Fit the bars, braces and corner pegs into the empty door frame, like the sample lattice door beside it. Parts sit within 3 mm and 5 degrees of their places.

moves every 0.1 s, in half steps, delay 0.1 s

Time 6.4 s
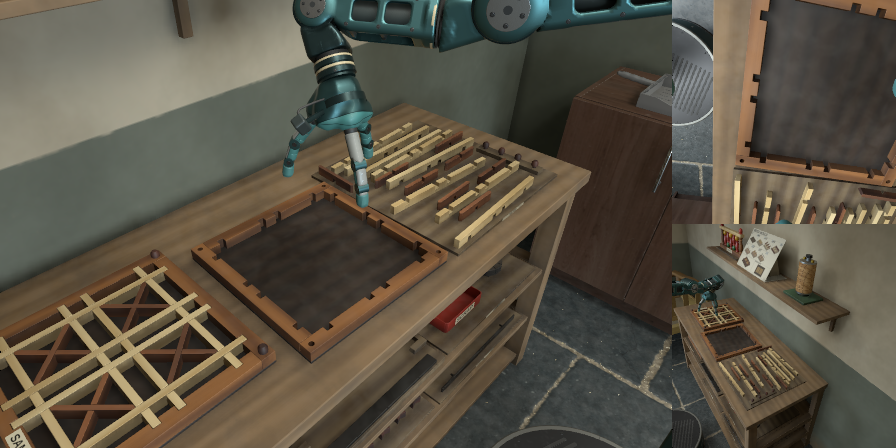C536 R501608433500600500459500591148t500416653i573542653m427542653e557542430

hold
R499500501500506500500t500506500i495497500m505497500
R496498501500514500500t500512500i490494500m510494500
R490498501500524500500t500511500i490494500m510494500
R486498503500532500500t500509500i491495500m509495500
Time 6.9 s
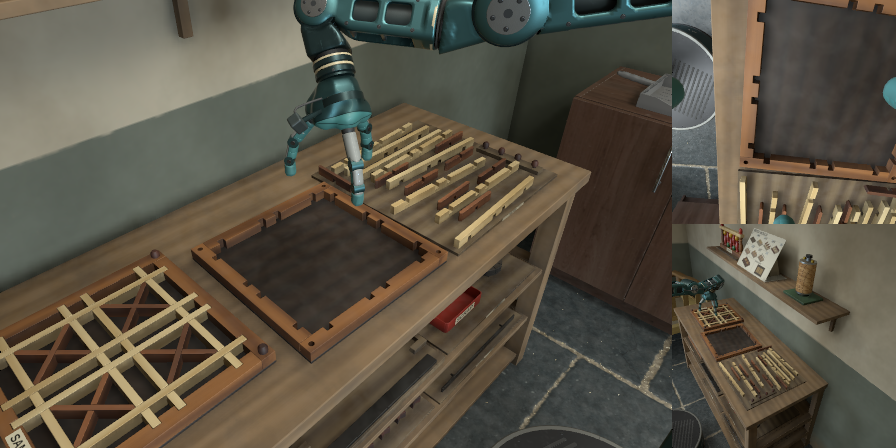C536 R500608433500600500465500594135t500424653i565538653m435538653e557543430

R484498504500536500500t500506500i491495500m509495500
R484498504500536500500t500505500i491495500m509495500
R486498503500536500500t500505500i491495500m509495500
R484496501499536501500t500507500i491495500m509495500
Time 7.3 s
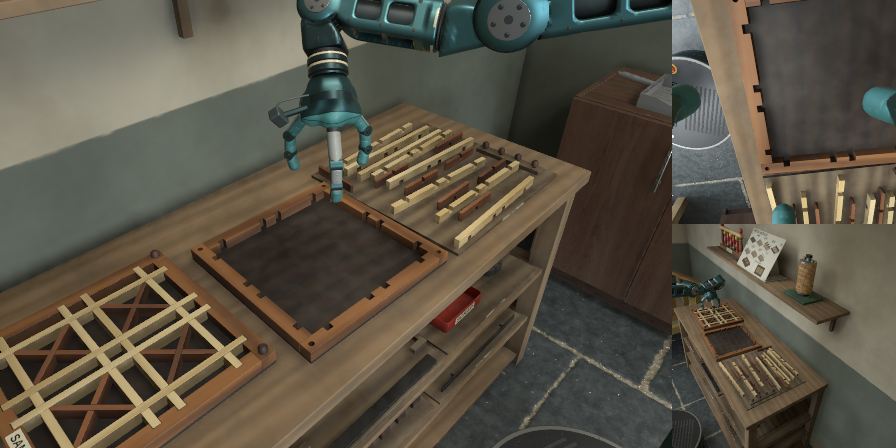C536 R497607433501600500490500600113t500433653i555532653m445532653e558545431

R484498504499536501500t500508500i491495500m509495500
R484496504501536501500t500508500i490494500m510494500
R484498504501536501500t500508500i490494500m510494500
R483498503500536500500t500508500i490494500m510494500
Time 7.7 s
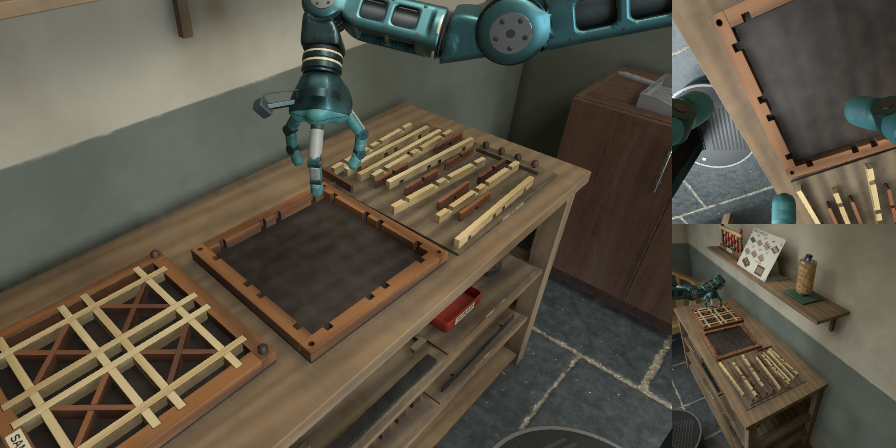C536 R494607434500600500517500599090t500442653i544526653m456526653e559549431

R484498504500536500500t500508500i490494500m510494500
R484498504500536500500t500508500i489494500m511494500
R486498503500532500500t500511500i489494500m511494500
R487496501501528501500t500512500i489494500m511494500
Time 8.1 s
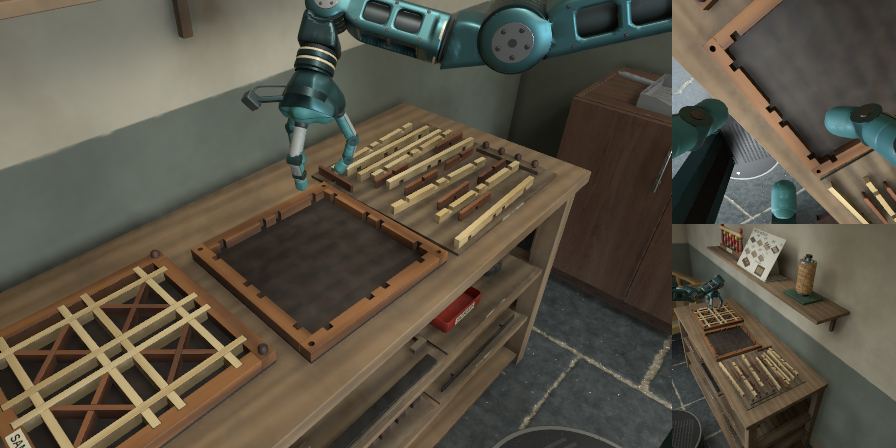C536 R491606435500600500542500591065t500452653i532519653m468519653e560552431

R492498500501522501500t500512500i495497500m505497500
R496500501500514500500t500513499i495497499m505497499
R496500501500508500500t500507499i498499499m502499499
Rt500506498i489494496m511494496
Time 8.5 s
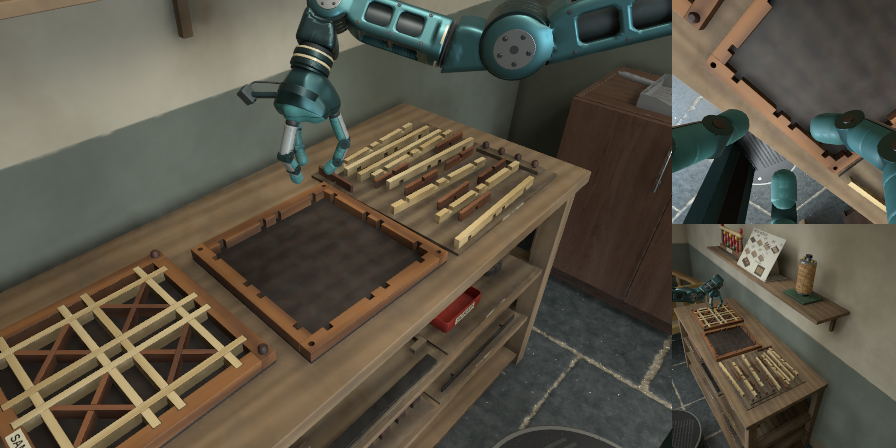C536 R489606435500600500554500584043t500467653i524514653m476514653e561554430

Rt500502500i499499500m501499500
Rt500504501
hold
Rt500502499i498499499m502499499 B505500504
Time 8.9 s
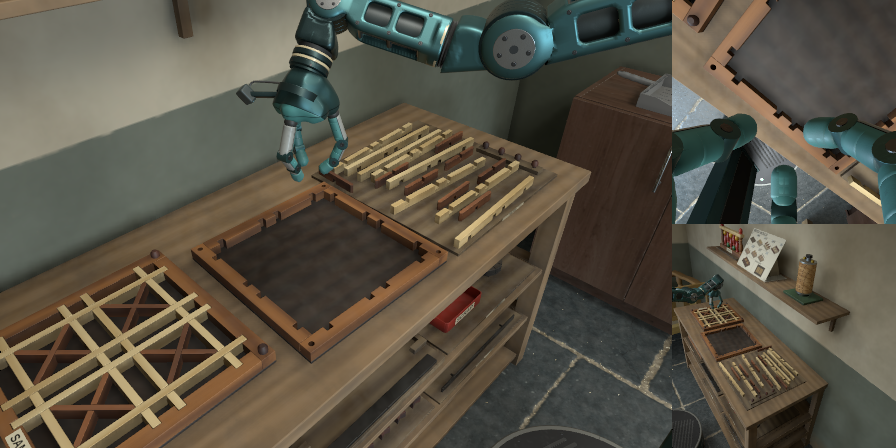C536 R489606435500600500555500584035t500472652i521512652m479512652e561554430

Rt500501500i501501501m499501501 B518500514
R500500503t500501500i501501500m499501500 B534501527
R496504507i502501501m498501501 B547502537
B553502541
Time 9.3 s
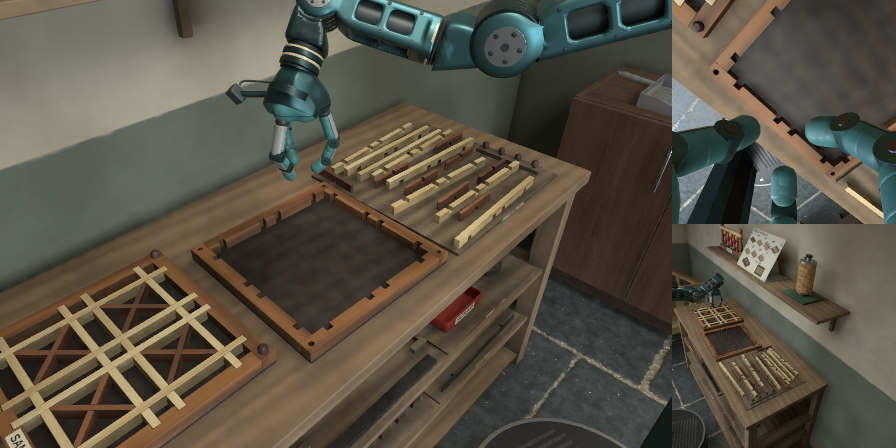C536 R483605434500600501550500587036t500473652i522513652m478513652e557554433

B552502538
B542501532
B527501521
B511500511
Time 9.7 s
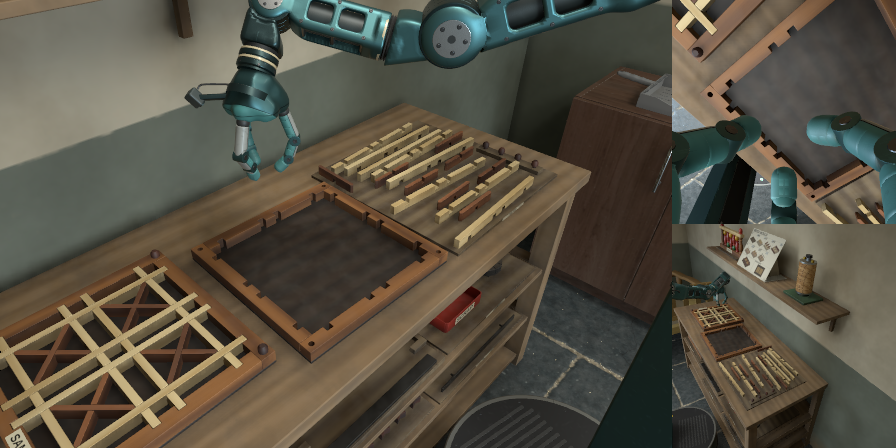C536 R468607437501600500541500591036t500474652i523513653m477513653e543554441

R510492490 B501500515
B498500530
R501498497 B499500549
B500500559
